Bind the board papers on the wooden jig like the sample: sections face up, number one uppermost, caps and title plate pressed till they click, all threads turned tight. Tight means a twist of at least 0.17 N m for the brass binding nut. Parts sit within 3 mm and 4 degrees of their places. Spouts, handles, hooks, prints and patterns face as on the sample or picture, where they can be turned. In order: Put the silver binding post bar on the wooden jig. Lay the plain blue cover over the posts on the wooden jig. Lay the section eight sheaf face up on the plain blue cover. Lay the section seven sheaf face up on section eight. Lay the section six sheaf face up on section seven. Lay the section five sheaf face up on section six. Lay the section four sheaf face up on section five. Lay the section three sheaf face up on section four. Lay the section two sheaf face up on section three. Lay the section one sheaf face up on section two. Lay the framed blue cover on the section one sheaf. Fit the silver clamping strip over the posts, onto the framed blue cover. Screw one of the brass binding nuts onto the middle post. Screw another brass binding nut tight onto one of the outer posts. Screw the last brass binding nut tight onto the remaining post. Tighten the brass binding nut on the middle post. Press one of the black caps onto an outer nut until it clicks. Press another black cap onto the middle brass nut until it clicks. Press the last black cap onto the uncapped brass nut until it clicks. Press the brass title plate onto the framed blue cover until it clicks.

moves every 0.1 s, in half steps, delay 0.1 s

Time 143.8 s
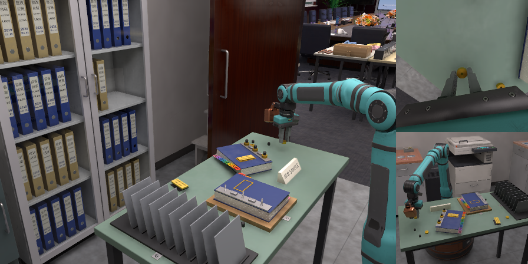C523 R600658613500600500414500449024

R442432382500450500500
R438450375499448502500
R435468369499448502500
R435482364499448501500
R432490361499448501500
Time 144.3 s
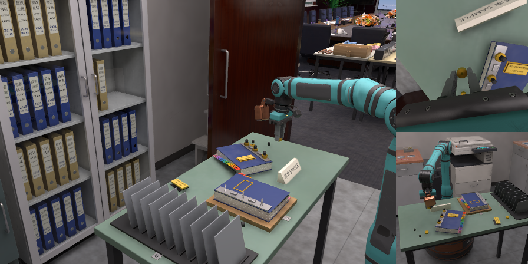C523 R588649589500600500437500422024

R433494361498448501500
R431496360498448501500
R433498361498448501500
R432498362498448501500
R433498361498448501500
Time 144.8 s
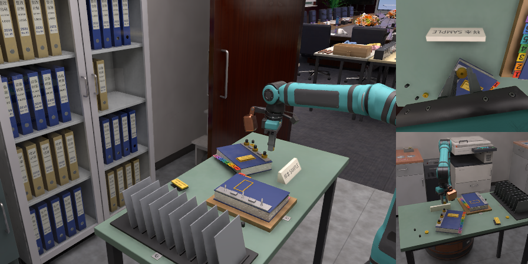C523 R574648562500600500468501405024

R433498362498448501500
R433498360498448501500
R434496362498448502500
R432496361498448502500
R433496360498448502500
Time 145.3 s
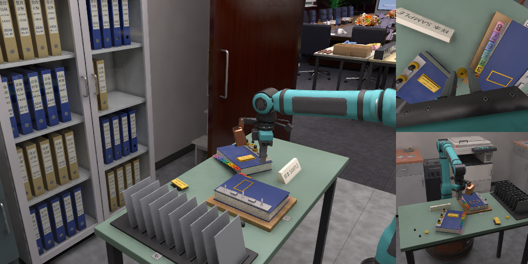C523 R561648535500600501503501400024

R433496360498448500500
R432494362498448500500
R433490362498448500500
R433486364498450501500
R438486370497452501500
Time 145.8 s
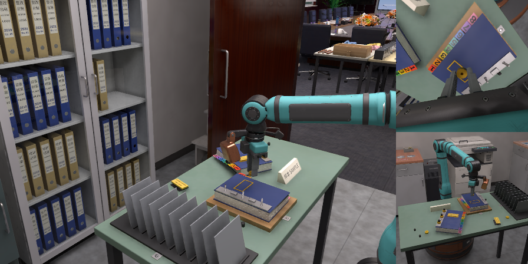C523 R548646508501600501538500408024

R450500395499462502500
R465516427499472502500
R481520460
hold
hold
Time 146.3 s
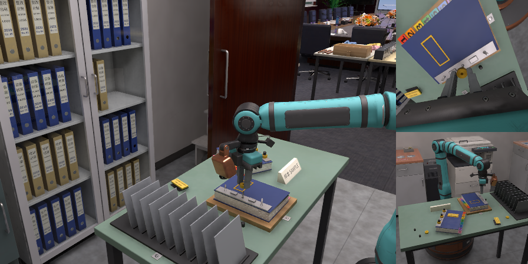C523 R541648494500600500555500416024

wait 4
R503498502
hold
hold
R503498499
hold
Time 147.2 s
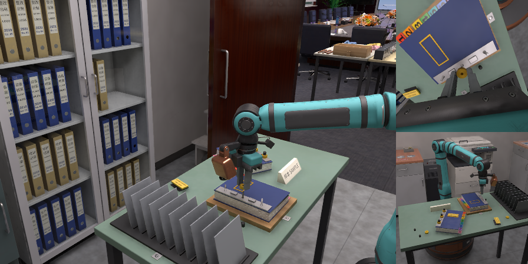C523 R541649494500600500555500416024

hold
R503506499
R503514499
R503520499
R503520499
R503512499500500500500
hold
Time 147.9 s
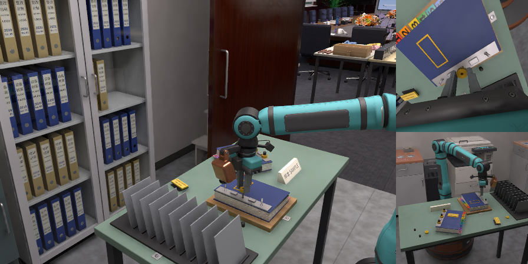C523 R541652494500600500555500416024

hold
hold
R501508498
R501516498
R501524498
R503522499500508500500
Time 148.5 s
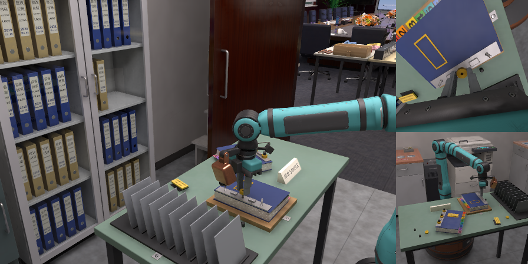C523 R541655494500600500555500416024

R503516499500546500500
R503506499500590500500
R503502499500628500500
R503500499500644500500
R502500500500650500500
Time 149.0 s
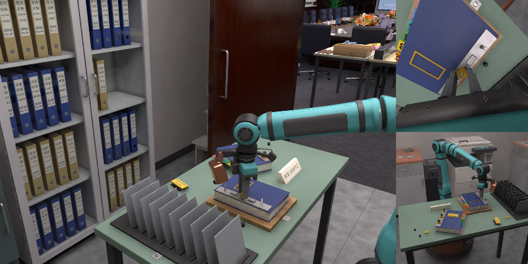C523 R541657494500600500501500400024

R502500500500650500500
R502500500500652500500
R502500499500652500500
R502500499500652500500
R501500499500652500500
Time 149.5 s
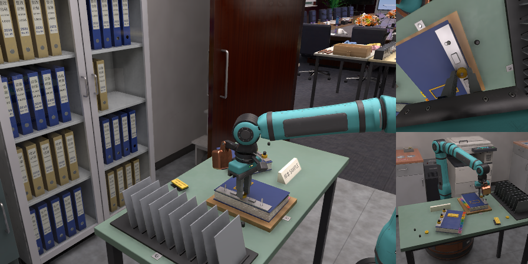C523 R541657494500600500415500448024

R501500498500652500500
R503500499500652500500
R502500500500652500500
R502500500500652500500
R502500499500650500500
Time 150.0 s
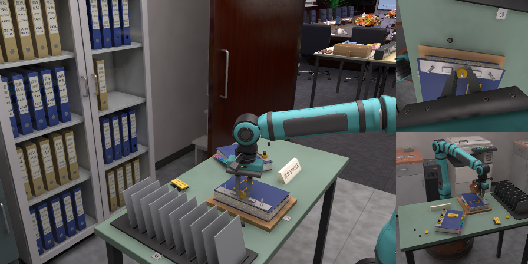C523 R541657494500600500412500547024

R502500499500650500500
R502500499500650500500
R503500500500644500500
R503500499500606500500
R502500501500562500500
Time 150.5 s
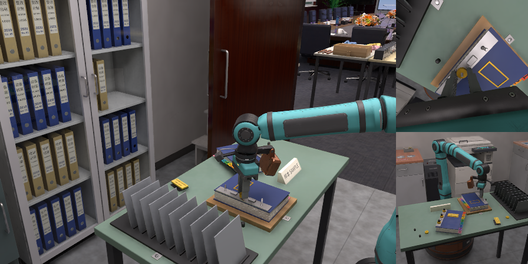C523 R541657494500600500490500599024

hold
hold
hold
hold
R502498500
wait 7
R502498500500500500510
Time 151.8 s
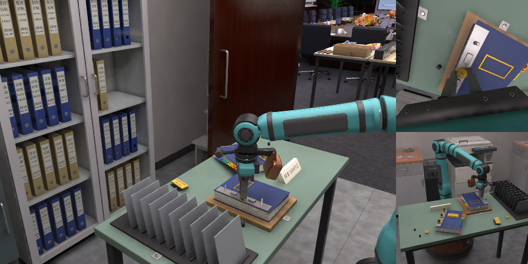C523 R541657494500600500500500600024

R502498500500500500508
hold
hold
R502498498500490500500
R502498498500450500500
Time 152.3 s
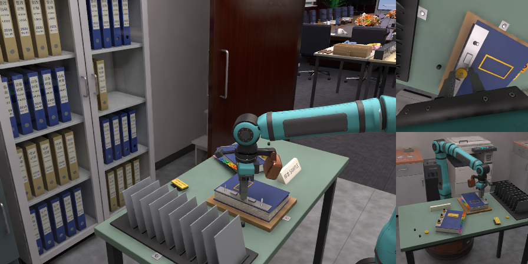C523 R541657494500600500500500600032

R502500498500406500500
R502500500500370500500
R502500500500356500500
R503498499500352500500
R501498498502350501500
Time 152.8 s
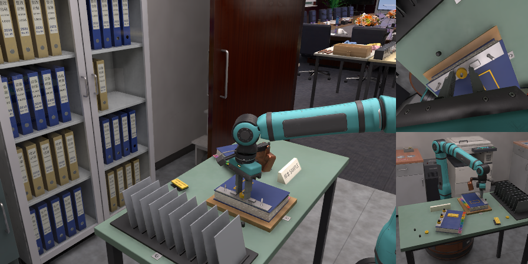C523 R541657494500600500429500571032

R501498499501350501500
R502498499501350502500
R502498499500350500500
R502498500500350500500
R502498500500350500500
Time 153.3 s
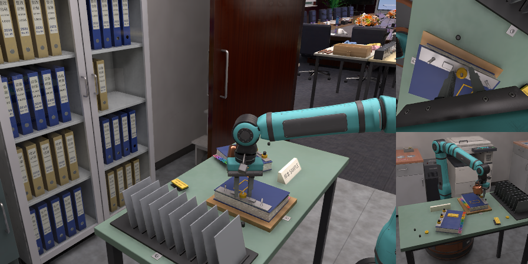C523 R541657494500600500403500476032

R502498499500350500500
R503496499499350502500
R503496500499350502500
R503496500498350501500
R502498499500350500500
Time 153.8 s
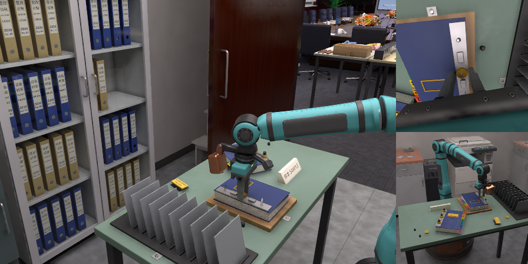C523 R541657494500600500471500404032

R502498499500350500500
R502498500500350500500
R502498500500350500500
R503498499500350500500
R503498499500350500500
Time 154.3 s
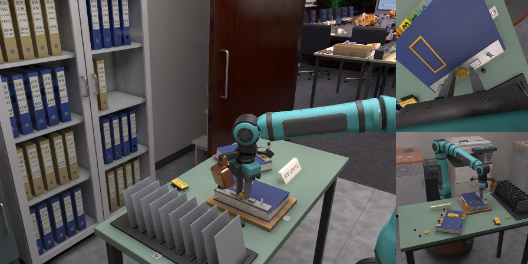C523 R541657494500600500567500426032

R503498500500350500500
R502498499500350500500
R502498499500350500500
R502496500500350500500
R502496500500350500500
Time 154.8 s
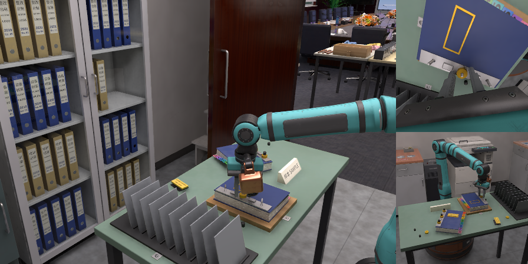C523 R541657494500600500598500519032

R502496500500350500500
R503498499500360500500
R501498498500400500500
hold
R502498499
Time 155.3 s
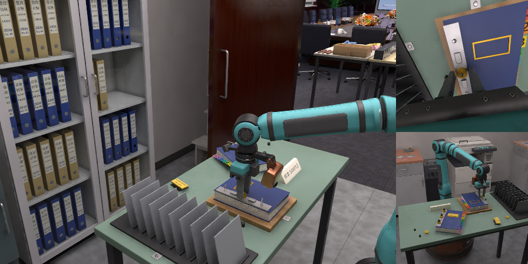C523 R541657494500600500552500585032

R502498499502496499468
hold
hold
R502498499500500500500
R503498501500510500500
R503498501500550500500
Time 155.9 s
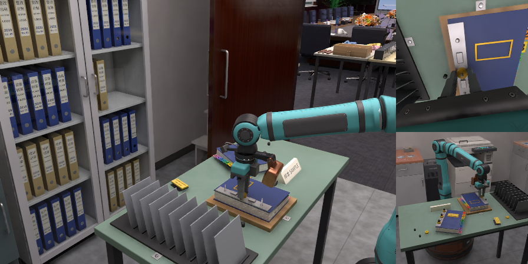C523 R541657494500600500550500586024

R502498499500594500500
R502498499500630500500
R501498499500644500500
R503498500500648500500
R503498499500650500500
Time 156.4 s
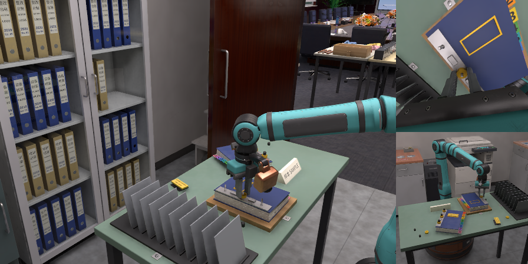C523 R541657494500600500594500534024

R502498499500650500500
R502498500500650500500
R502498500500650500500
R502498499500650500500
R502498499500650500500
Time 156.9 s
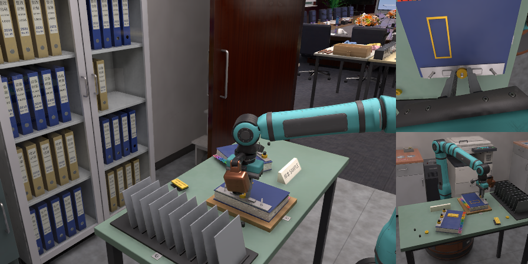C523 R541657494500600500578500437024

R501498499500650500500
R501498498500650500500
R501498498500650500500
R500498500500650502500
R502498500500650502500
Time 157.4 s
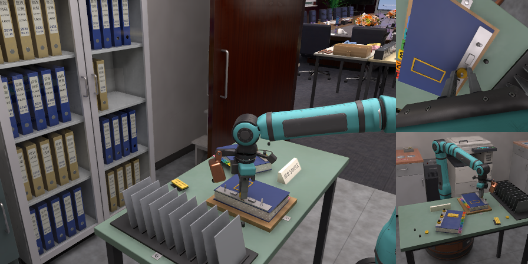C523 R541657494501600500487500401024

R502498500500650502500
R502498499500650500500
R502498499502650499500
R501498498501650498500
R502498501501650498500
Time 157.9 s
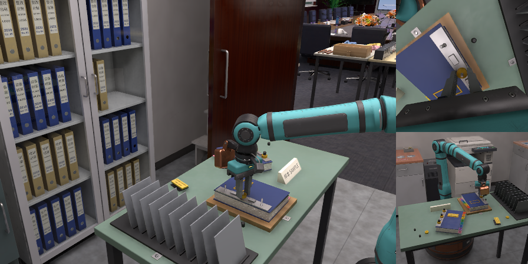C523 R541657494500600500408500460024

R502498501500650500500
R502498500500650500500
R502498500500650500500
R502498499500650500500
R502498499500650500500
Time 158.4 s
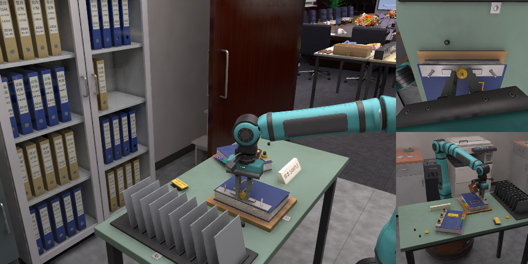C523 R541657494500600500418500558024

R503498500500650500500
R503498500500640500500
R503498499500600500500
R502498499500556500500
hold
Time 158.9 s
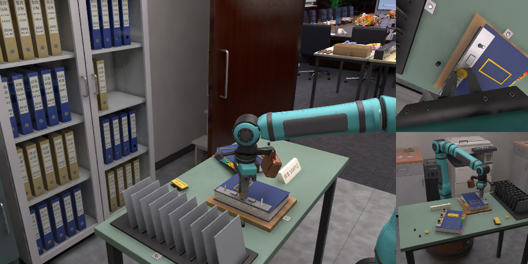C523 R541657494500600500495500600024

hold
hold
R502498500500500500510
R502498500500500500508
hold
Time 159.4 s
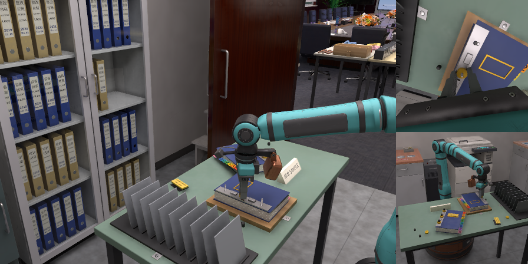C523 R541657494500600500500500600034

R502498500500472500500
R502498500500426500500
R502498500500384500500
R502498498500360500500
R502498499500354500500
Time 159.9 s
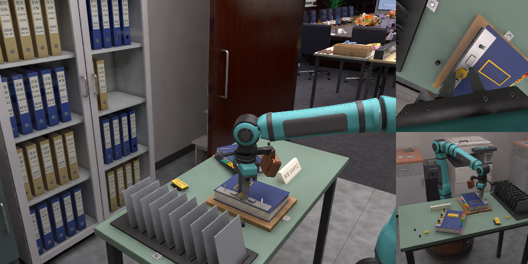C523 R541657494500600500462500593032

R503498499500352500500
R503498500500350500500
R502498499500350500500
R502498499501350502500
R501498498501350502500
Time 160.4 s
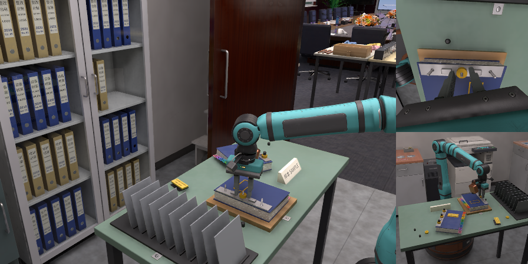C523 R541657494500600500401500516032

R502498498500350502500
R502498498500350500500
R503496499500350500500
R503496499500350500500
R503496500500350500500
